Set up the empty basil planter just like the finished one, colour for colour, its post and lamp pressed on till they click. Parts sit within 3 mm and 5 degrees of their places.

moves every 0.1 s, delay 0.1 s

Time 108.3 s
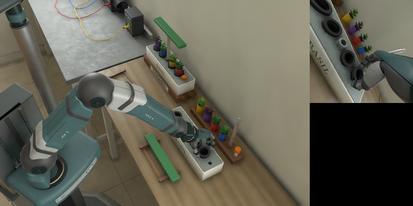C549 R551761411521594473578500563046t516515625i521576625m504576625e460647389

hold
Rt501510499i500495499m500497499
Rt500503500i500498500m500499500
Rt500499500i500501500m500501500
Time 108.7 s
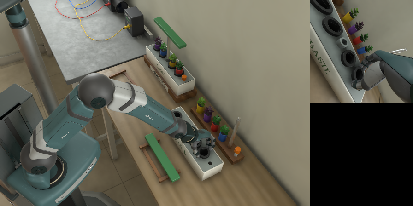C549 R551761411521594473578500563047t516514625i521576625m504576625e460647389

Rt500497500i500503500m500503500
Rt500496500i500506500m500505500
Rt500495500i500509500m500507500
Rt500497500i501509500m500505500
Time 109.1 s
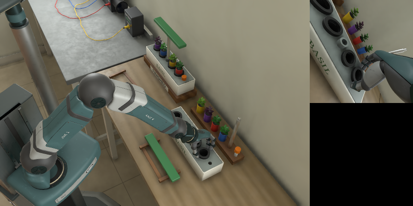C549 R550761411521594473578500563057t516510625i520582625m504582625e460647389

Ri501508500
hold
Rt500501500
hold
Ri501501500
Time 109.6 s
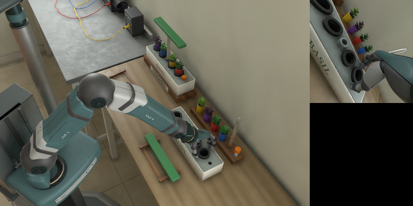C549 R551761411521594473578500563060t516510625i521587625m504584625e460647389

Ri501500500
R500499499
R500492499i501499501
R500484500i500499501
R500475502t500504500i499496500m500498500
R501470506501500500500t500501500
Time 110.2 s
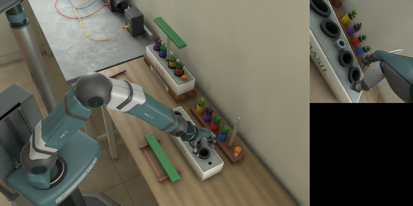C549 R550756411521594473578500563059t516511625i522585626m504584625e457644388

R503470518502499501500m500499500
R506474531502498502500t500504500m500498500
R511483541502496502500t500499500m500499500
R517492544502496502500t500503500i500497500m500498500
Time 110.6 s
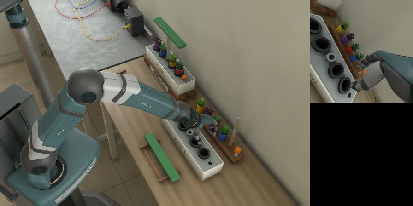C549 R554745425520595477576500566054t516513625i521583625m504581625e454643391

R529497538502498501500t499499500i500499500m500499500
R539499529502501501500t500504500i500497500m500499500
R542503518502502501500t500499500i500499500
R538507512502503501500t500504500i500497500m500498500
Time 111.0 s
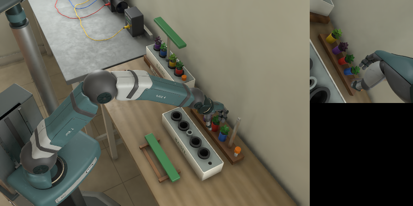C549 R570745436517596479576501565051t515514625i521580625m504580625e465654397

R526512506t500500499i500499500m500499500
R514514502501502500500
R505510500t500499500
R502505500
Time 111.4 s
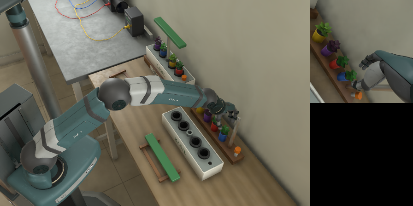C549 R575750437516597480578501563050t515515624i521579625m504579625e471662399

hold
R500500500
hold
hold
R500500500
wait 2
R500507500
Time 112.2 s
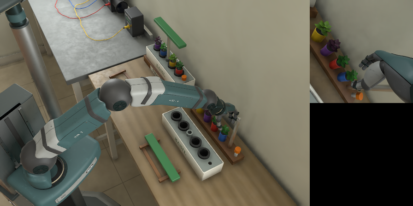C549 R576750437516597480578500563050t515515625i521579625m504579625e471662399

R500514500t500501500
R501520500t500505500i500497500m500498500
R501523500t500503500m500497500
R500521500t500504500m500498500
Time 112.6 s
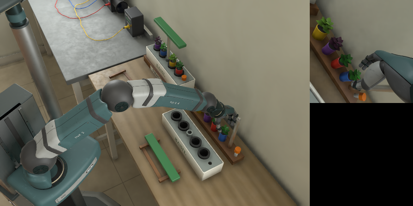C549 R576758437516597480578500563045t515517625i521577625m504578625e473666400

R499518500t500501500i500498500m500497500
R500514500t500504500i500497500m500499500
R500513500t499500500i500499500
R500507500m500499500
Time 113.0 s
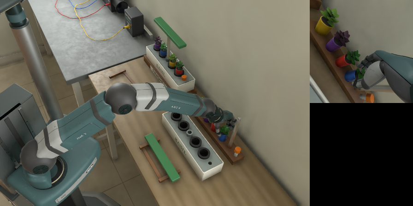C549 R576764437516597480578500563041t516520625i521575625m504576625e475669400

Rt500499500
hold
Rt500506500i500495500m500495500
hold
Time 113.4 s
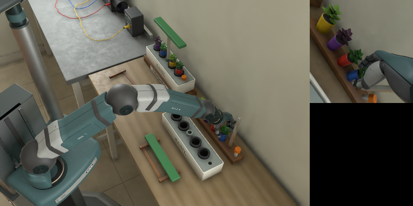C549 R576765437516597480578500563039t515520625i521574625m504574625e475669401

Ri500495500m500495500
Rt500505500i500495500m500495500
Rt500502500i500495500m500495500
Ri500499500m500499500
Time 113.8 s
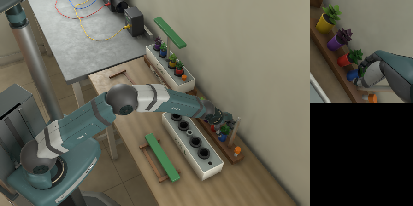C549 R576765437516597480578500563029t515524625i521568626m504568626e475669401

Rt500506498i500498499
Rt501511498i500496499m500499499
Rt501509498
Ri500494499m500496499
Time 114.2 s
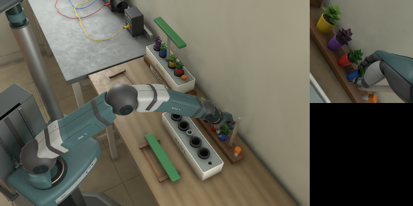C549 R576765437516597480578500563028t515526624i521569626m504569625e475669401

hold
hold
R500492500
R500483500
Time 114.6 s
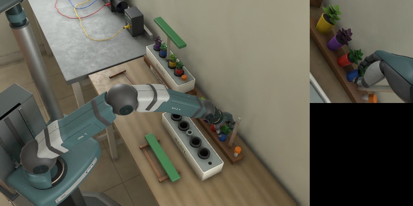C549 R576765437516597480578500563028t516525624i521568626m504568625e475669400

R500475500
R499471499
R500463499
R498455500501501500500
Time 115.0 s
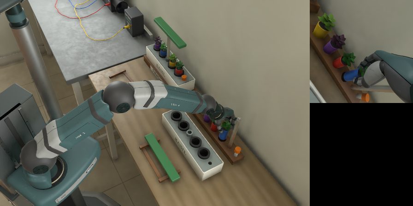C549 R576754437516597480578500563028t516525625i521568626m504568625e472663399

R490452502
R480456503500499501500
R466469506500498501500
R455483508500497501500
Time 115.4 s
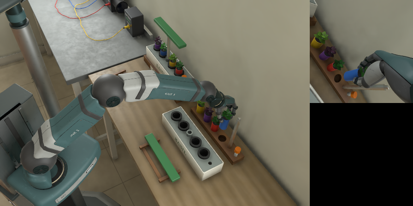C549 R570735438516597481578500563028t516525624i521568626m504568625e462651397

R449492509500496501500
R448496509500495501500
R447499510500495501500
R449503510501495501500
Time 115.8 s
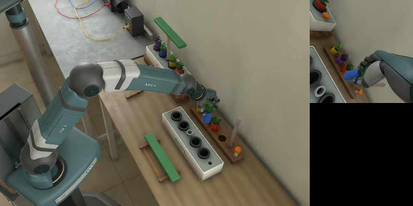C549 R549732442517597482573500568028t516525625i521568626m504568625e448640395

R456513509501496501500
R467523507500497501500
R481526504t499508498
R492521503500499501500
